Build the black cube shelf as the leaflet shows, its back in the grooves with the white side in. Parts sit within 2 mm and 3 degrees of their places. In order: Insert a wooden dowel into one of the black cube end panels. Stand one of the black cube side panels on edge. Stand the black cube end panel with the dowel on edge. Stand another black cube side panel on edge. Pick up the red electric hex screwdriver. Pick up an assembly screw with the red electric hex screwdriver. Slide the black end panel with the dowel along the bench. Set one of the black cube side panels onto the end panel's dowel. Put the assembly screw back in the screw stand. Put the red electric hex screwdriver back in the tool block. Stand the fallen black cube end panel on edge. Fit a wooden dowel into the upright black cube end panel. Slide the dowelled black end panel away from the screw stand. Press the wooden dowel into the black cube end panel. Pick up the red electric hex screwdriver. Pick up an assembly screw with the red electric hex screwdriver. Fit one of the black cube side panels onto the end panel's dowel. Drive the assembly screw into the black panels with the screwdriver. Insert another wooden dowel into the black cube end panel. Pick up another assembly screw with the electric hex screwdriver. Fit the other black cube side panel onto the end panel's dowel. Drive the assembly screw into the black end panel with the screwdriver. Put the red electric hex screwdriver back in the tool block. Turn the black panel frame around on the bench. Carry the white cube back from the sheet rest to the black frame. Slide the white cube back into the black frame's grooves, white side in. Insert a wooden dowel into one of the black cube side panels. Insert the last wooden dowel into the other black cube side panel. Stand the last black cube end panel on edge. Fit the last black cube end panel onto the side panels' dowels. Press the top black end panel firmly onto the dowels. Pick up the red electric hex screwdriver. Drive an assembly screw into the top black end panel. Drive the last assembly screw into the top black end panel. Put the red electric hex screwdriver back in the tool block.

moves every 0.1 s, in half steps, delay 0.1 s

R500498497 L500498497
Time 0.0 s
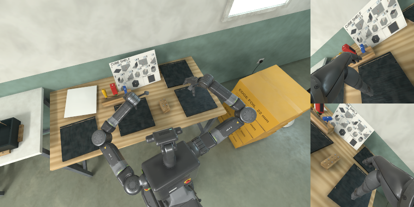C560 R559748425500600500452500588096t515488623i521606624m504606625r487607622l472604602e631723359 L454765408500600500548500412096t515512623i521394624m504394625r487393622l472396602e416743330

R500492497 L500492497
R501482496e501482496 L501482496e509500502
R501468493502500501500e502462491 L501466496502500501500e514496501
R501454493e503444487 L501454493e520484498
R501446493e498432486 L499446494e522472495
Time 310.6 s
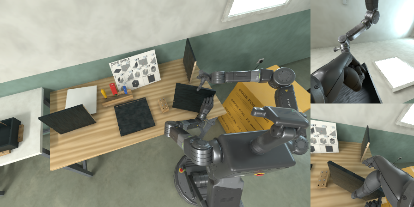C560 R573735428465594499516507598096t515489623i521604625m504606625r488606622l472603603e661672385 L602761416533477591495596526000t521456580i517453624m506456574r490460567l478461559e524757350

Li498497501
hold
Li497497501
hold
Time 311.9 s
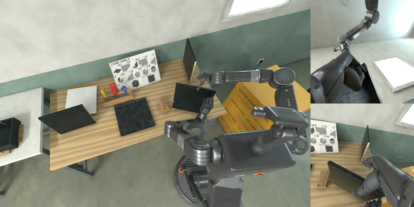C560 R573735428465594499516507598084t515497624i521595626m504597625r488597622l473594608e661672385 L602761416533477591495596526000t521456580i517453624m506456574r490460567l478461559e524758350

Rt500512500i500489500m500488500r500488500l500495500
Rt500511500i500489500m500489500r500489500l500496500
Rt500510500i500497500m500498500r500495500l500499500
Rt500499500i500499500m500499500r500499500 Li498498500
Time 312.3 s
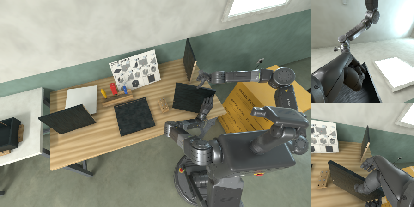C560 R573735428465594499516507598058t515510624i521582626m504583625r488583622l473583609e661672385 L602761416533477591496596526000t521456580i517452625m506456574r490460567l478461559e524758350

Rt500501500i500498500m500497500r500499500l500499500
Rt501515497i500490498m500494499
Rt500501500i500499500m500499500l500500499
Rt499497500i500502500m500500501r500499500l500499500 Li497495501
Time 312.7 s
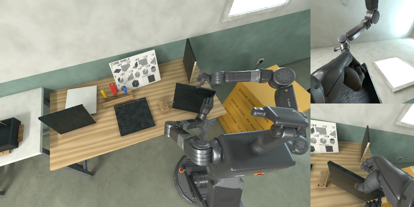C560 R573735428465594499516507598043t516519624i521576625m504578625r488579622l473581609e661672385 L602761416533477591496596526000t521456580i517453624m506456574r490460567l478461559e524758350

Rt499493501m500501501
hold
Li497494501
Li497493501
Rt500502500i500499500m500497499r500498500l500499500
R500506500t500503500m500498499r500495500l500496500 Li496492501
R503518503t501516497i500492499m500495499l500496500 Li496492501
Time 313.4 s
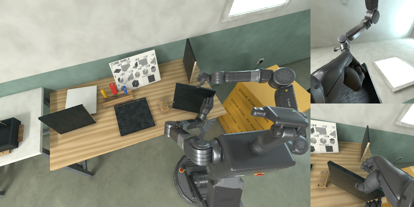C560 R573735428465594499516507598047t515516624i521578625m504578626r488578622l472580609e661672385 L602761416533477591496596526000t521456580i517453624m506456574r490460567l478461559e524758350

R503534505498502499500t500503500i500497500m500497500l500498500 Li496491502
R505544507t500508499i500496500m500497500l500499500e494522508
R502552504t500495501i500500501m500500501e491524508
R501552498e492522507 Li496492501
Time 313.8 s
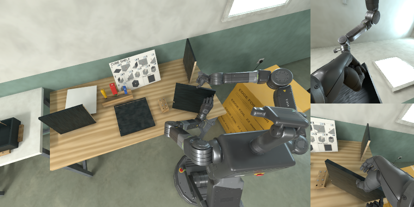C560 R574740429465594498517508598033t515525624i521573625m504573625r488574622l472576609e661675386 L602761416533477592496597526000t521456580i517452625m506456574r490460567l478461559e524758350

R499550494t500495501i500501500 Li496492501
R501544493
R501536493
R501528496 Li496491501
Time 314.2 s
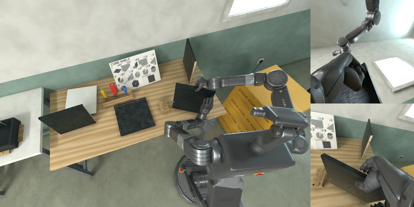C560 R573751429465594498517508598037t515521624i521573625m504574626r488574622l472576609e659679388 L602761416533477592496597526000t521456580i517452625m506456574r490460567l478461559e523758350

R501514496
hold
Li496491501
R501498498 Li496490501
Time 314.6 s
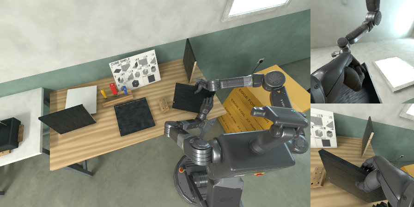C560 R573755429465594498517508598038t515521624i521573625m504574626r488574622l472576609e659681388 L602761416533477592496597526000t521456580i517452625m506456574r490460567l478461559e523758350

hold
Rt500505500i500496500m500495500r500495500l500496500
Ri500495500m500494500
Rt500505500i500495500m500494499r500495500l500496500 Li496490502
Rt500505500i500495500m500494499r500495500l500495500
Rt500504500i500495500m500494500r500495500l500495500 Li495489502
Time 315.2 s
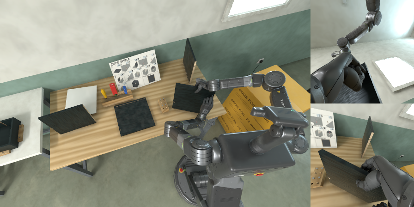C560 R574755429465594498517508598028t515526624i521568625m504568626r488569622l472572609e659682388 L602761416533477592496597526000t521456580i517451625m506456574r490460567l478461559e523758350

Rt500504500i500495500r500495500l500495500
Rt500504500i500495500m500495500r500495500l500494500
Rt500502500i500495500m500495500r500495500l500494500 Li496491501
Rt500499500i500495500m500495500r500495500l501494500
